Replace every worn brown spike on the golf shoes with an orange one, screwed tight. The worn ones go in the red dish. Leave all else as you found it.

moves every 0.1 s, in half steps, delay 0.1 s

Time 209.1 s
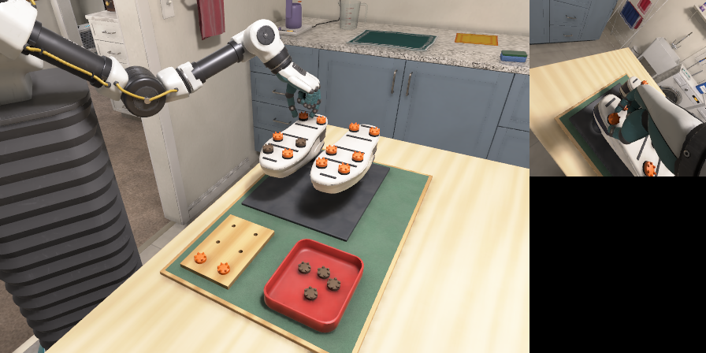C534 R522609482499600500600501503017t514525625i515569625m507544566r490541558l478541552e425584458

R498500501502388499500m499500506l501498504
R498500501500386500500m499500505r500500502l500499504
R498500501500386500500m500500502r500500502
R498500501501386502500m500500502r500500502
R497500500501392502500r500500502l501500502
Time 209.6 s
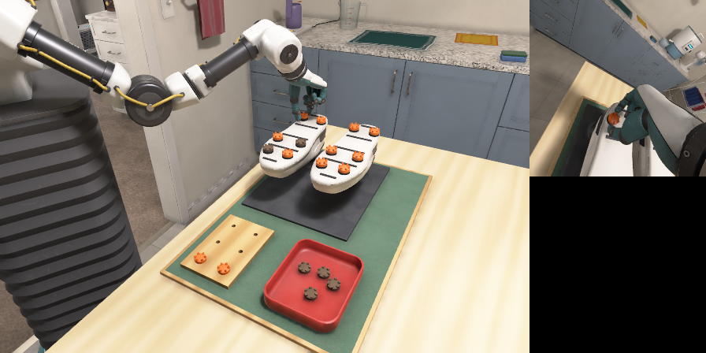C534 R522609483500600499553501585016t515524624i515569625m506543573r490540564l478539558e436578445

R497498500501410502500r500500502
R496500501501432502500
R497500503500446500500
R496500501500464500500
hold
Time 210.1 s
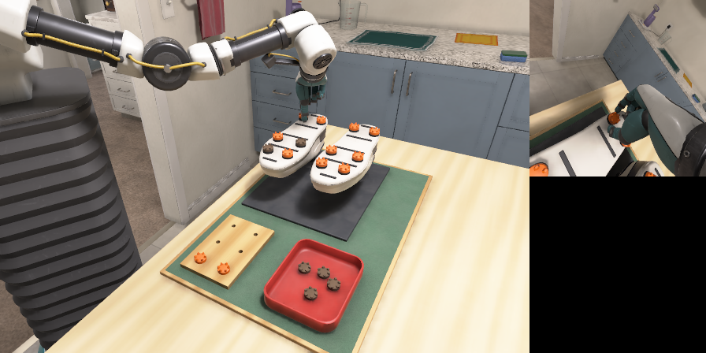C534 R522609483500600500497500600017t515524624i515569625m506543574r490540566l479539560e448558447

hold
hold
Rt500505500i500495500
hold
Ri500495500
R498500501500502500500t500504500i500499500
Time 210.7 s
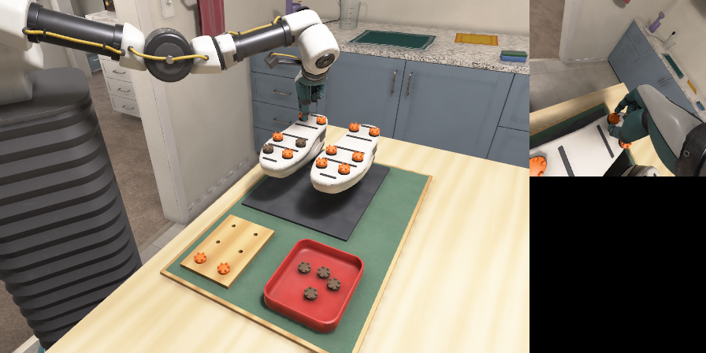C534 R522609483500600500496500600011t515528624i515565626m506543574r490540566l479539560e448558447

Rt500502499i500496499
R498500501500506500500t501508498i501491497m500500499r500500498l500500498
R498500501500522500500t501513496i502486495m500500497r500500497
R497500500499540498500t501514496i502486496l501500497
R497500500499556498500m500500497r500500497
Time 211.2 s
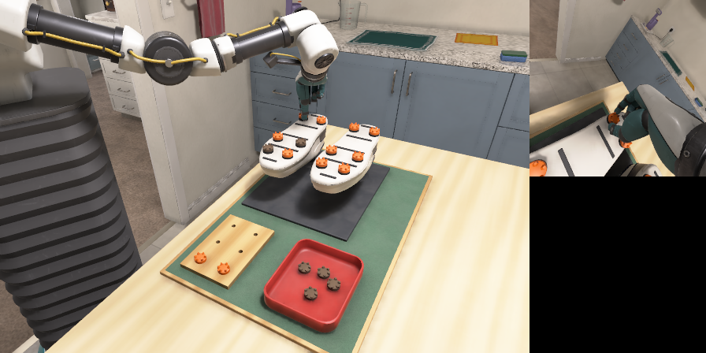C534 R522609483499600500506500600009t515529624i516563625m506543572r490540564l479539558e445565445

R497500500500580500500m500500497r500500497l501501497
R497500500500600500500m500500497
R497500500502612499500m500500497r500500497l500500498
R497500503500612497500m500500497l500500498
R497502503500614500500
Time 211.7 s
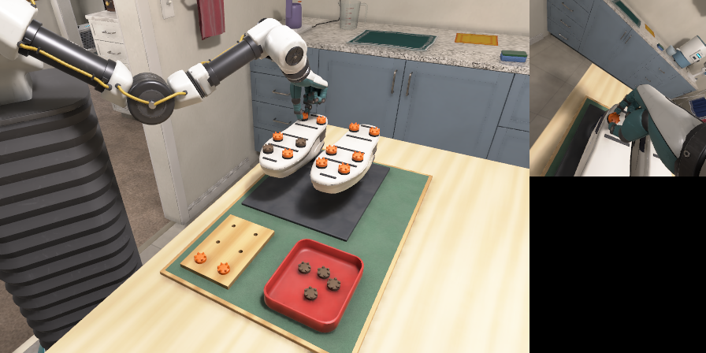C534 R522609482500600500574500567009t515530624i515564625m506543567r490540560l479539554e430584448

R498502501498614501500m500500497r500501498l500501498
R498502501498612501500
R498500501497614500500
R498500501497614500500m500501498r499501499l500501499
R498500501497612500500
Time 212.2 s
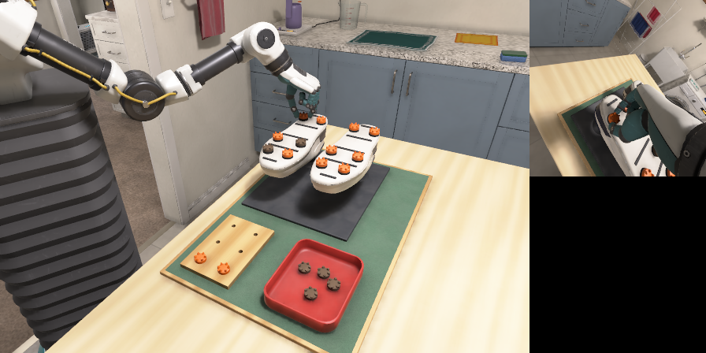C534 R522609482499600501597501475009t515530624i515563625m507543564r490541557l479540552e425580464

R498500501499600498500
R498500501499582498500m500501500r500501499l500501499
R497500500500548500500
R497500500500518500500
hold
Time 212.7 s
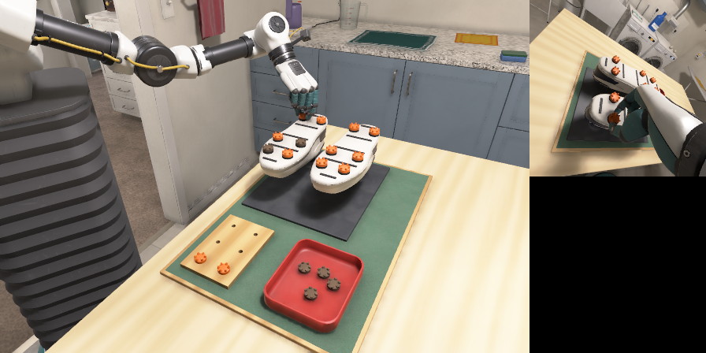C534 R522609483500600500560500420009t514530624i515564625m507545563r490542556l478542551e432567470

hold
Rt501509498i501491498
R498500501500494500500t500503499i500497499
R498500501500468500500t500499500i500501500
R498500501501438502500t500497500i500503500
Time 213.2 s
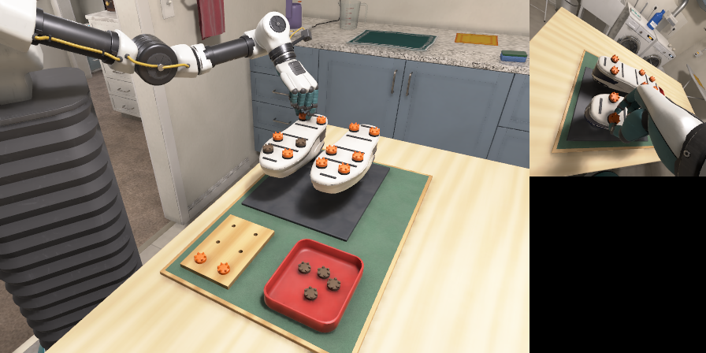C534 R522609483500600500566500425011t514529624i515565625m507545563r490542556l478542551e431569470

R497502500501410502500t500497500i500503500
R497500500500394500500t500497500
R496502498499388498500i500502500m500499502r500499502l500499501
R497500500500388497500m500499505r500497503
R497500500500386500500m500498507r500498506l501498505
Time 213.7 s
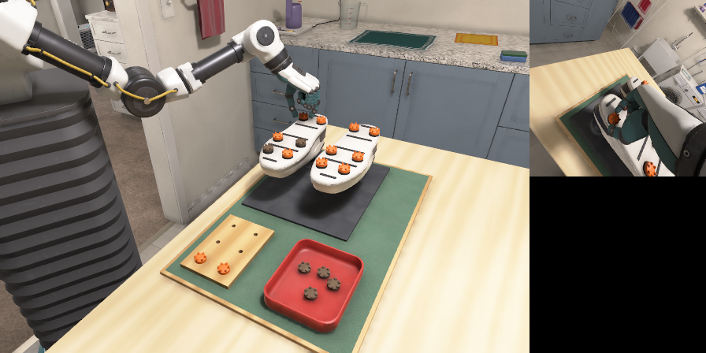C534 R521609483500600500600500503016t514525624i515568625m507544565r490541558l478541551e425584458

R498500501500386500500m500499507l501499503
R498500501500386500500m500498504r500500503l501499506
R498500501501388502500m500500502r500500502
R498500501501386502500m500500502r500500502l500499504
R497500500501390502500r500500502l500500502
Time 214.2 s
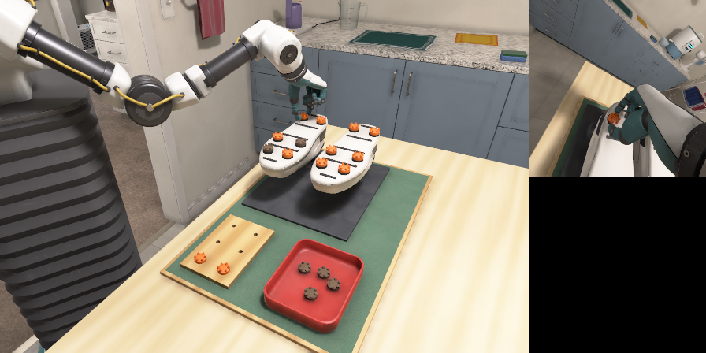C534 R522609483500600499553501585015t514525624i515569626m507542572r490540563l479539558e436579445

R497500500503410500500r500500502l500500501
R497498500501434502500m500501502r500500502
R497500500500446500500
R497498500500464500500
R496500501
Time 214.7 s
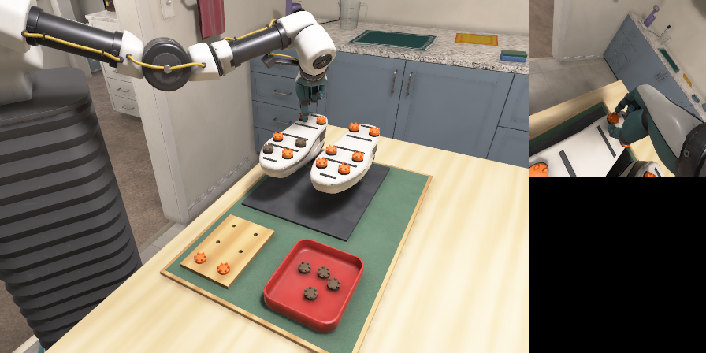C534 R522609483500600500497500600016t514525624i515569626m507543574r490540566l478539559e448559446

hold
hold
hold
Rt501504501i500495500
hold
Rt500504500i500494500
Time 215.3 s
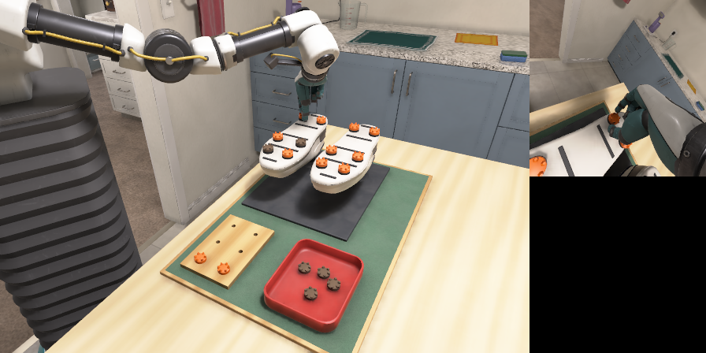C534 R521609482500600500496500600013t515527624i515567626m507543574r490540566l478539559e448558447

R498500501500504500500t500506500i500499500
R498502501500522500500t501506498i501494498
R498502501500540500500t501514496i502486496m500500497r500501498l501500498
R496502501500550500500t502521493i503479493r500500497
R497500503500568500500t502521493i503479493m500500497l501500497
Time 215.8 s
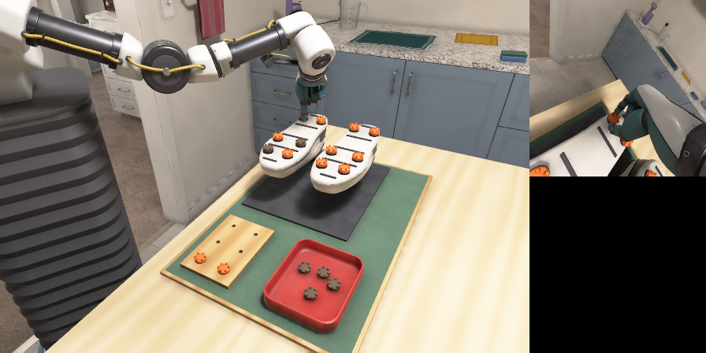C534 R522609482500600500514500599009t515530624i515564625m507544573r490540565l479539558e443569444

R497502503500592500500t503522492i504479492m500500497r500500497
R497502503499608498500m500500497r500500497l501500498
R497500503499614498500m500500497l500500498
R497500503500616500500t505521493m500500497r500500497l500500498
R498500501500616500500
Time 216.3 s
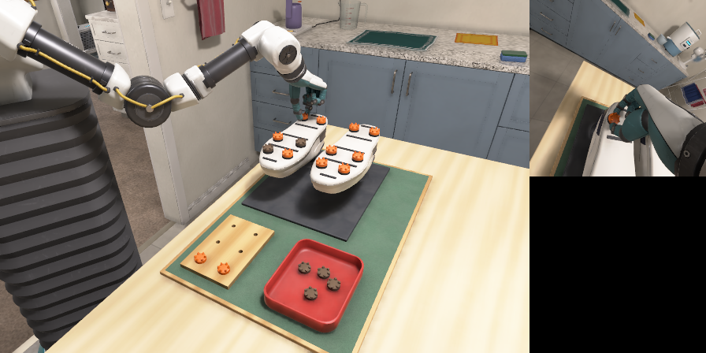C534 R522609483500600500583500555008t512531624i517563625m507544568r490540561l479540555e428585451

R498500501499614498500t507521493m500500497r500501497l500501498
R497500503497614500500
R498500504497604500500t506522493m500500497r500501498l500501498
R498500504497588500500
R497500503497576500500
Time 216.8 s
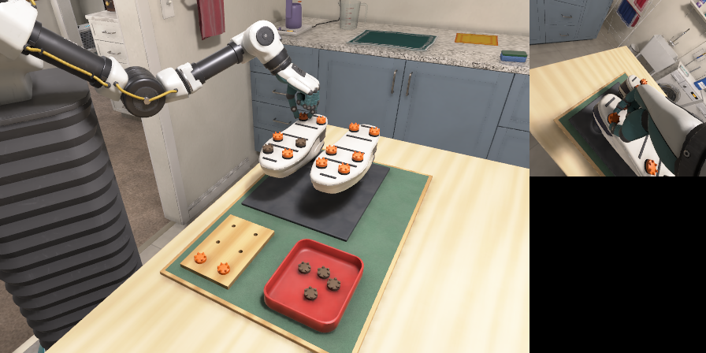C534 R522609483500600501594500465008t512530624i517563625m507544564r490541557l478541552e426579465

R498500501498568501500t509522493i501480493m500501499r499501499l500501499
R498500501500558500500
R498500501500552500500t512522493r500501499
R497500500500536500500
R494498500498518501500t515522493i503481493r500501499
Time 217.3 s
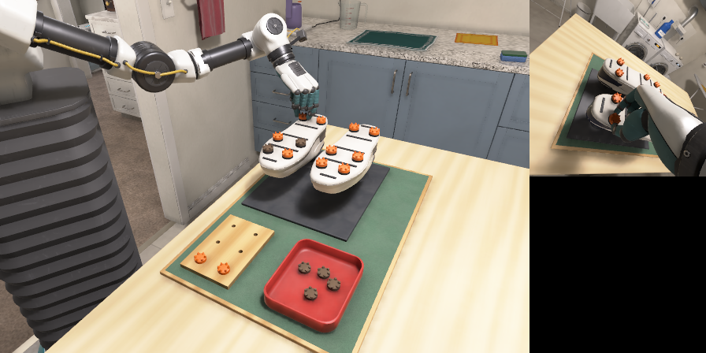C534 R522609483500600500563500423008t509531624i516562625m507545563r490542556l478542551e432567470

R494498500
Rt517523492
hold
Rt512516495i500486495
Rt503505499i499496499
Rt500499500i500501500
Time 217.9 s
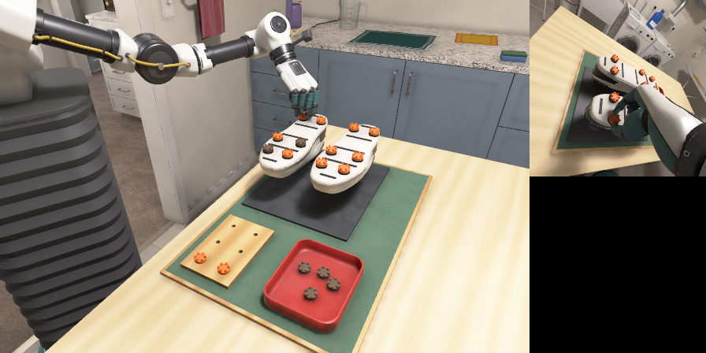C534 R522609483500600500561500420008t509530624i518562625m507545563r490543556l478542551e433566470

Rt500497500i500503500
R496498501t501494500i500505500m500500501r500500501
R498490501t505493500i499507499m500499505r500497503l500499501
R497480500502502499500t505495501i498506500m500500506r500498506l501498505
R496466493502510499500t505499500i498502500m499500506r500499504l500499504
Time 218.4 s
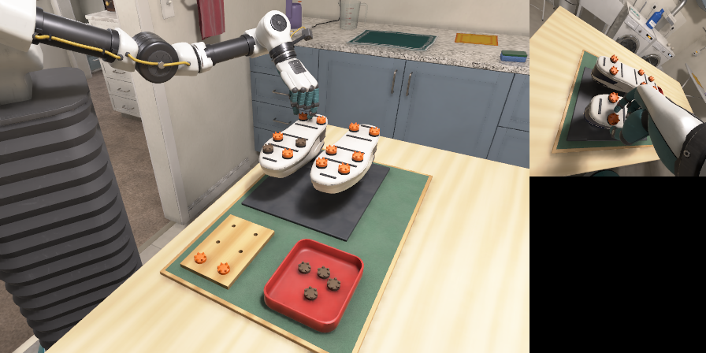C534 R522607483500600500560500420019t512523624i517570625m507544567r490540559l478541552e433566471

R494460478500522500500m499500506r500500503l500500504
R492462451500532500500m500499505r500501504l500499504
R488478423500536500500t501500500l501499504
R484492400500538500500m500500502l501499503
R484498394498538501500r500500502
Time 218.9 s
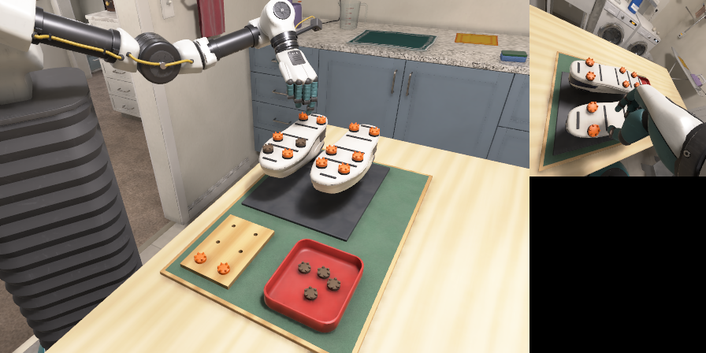C534 R520600468500600500537500407018t515524624i516570625m507543574r490541564l479539559e435567465

R484500403498538501500
R484502415500538500500r500499501
R487508437500534500500
R490512455500526500500
R494512478498516501500
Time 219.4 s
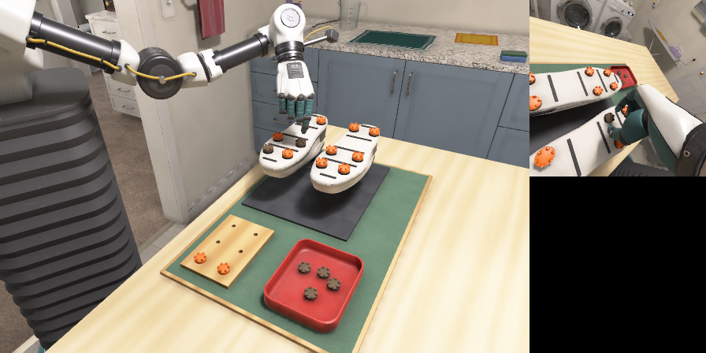C534 R517601449500600500508500400018t515524624i516570625m506543574r490540566l479539559e438570456

R496512493
hold
hold
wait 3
R497508500
R496516501
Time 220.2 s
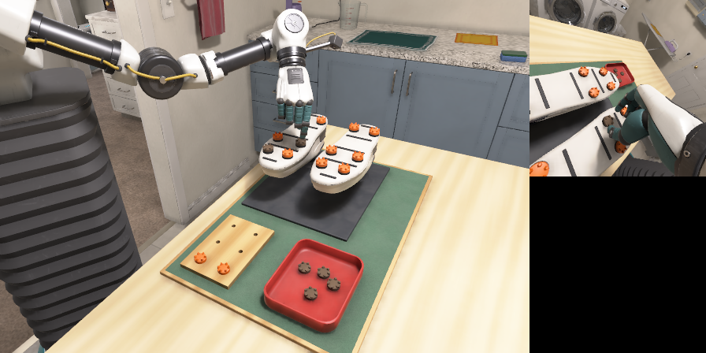C534 R517603448500600500505500400018t515524624i516570625m506543574r490540566l479539559e439570455

R496526501
R496532501
R497528500
R497516500
R498506501
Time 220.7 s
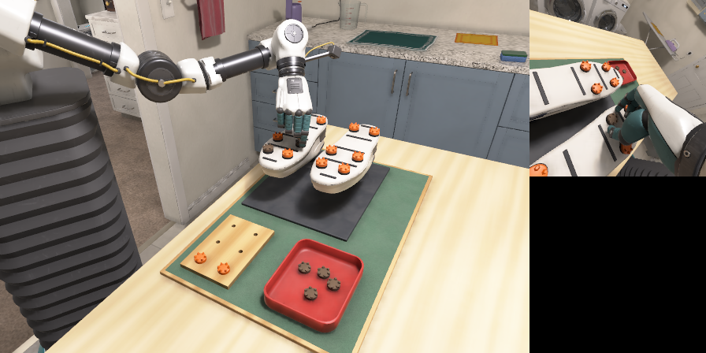C534 R517609447499600500505500400018t515524624i516570625m506543574r490540566l479539559e438571455

hold
hold
hold
Rt500504500i499495500
hold
Ri500495500
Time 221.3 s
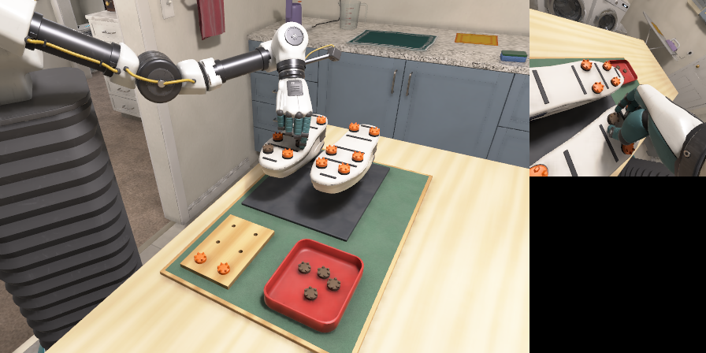C534 R517609447500600500505500400014t515526624i515567626m506543574r490540566l479539559e438572455

Rt500503500i501494500
Rt500503500i501494500
Rt500499500i500499499
Rt501507498i501491497m500500499r500500499l500500499
Rt501516495i502483494m500500497r500500497l500500497
Rt502522493i503478492l501500497
Rm500500497r500500497
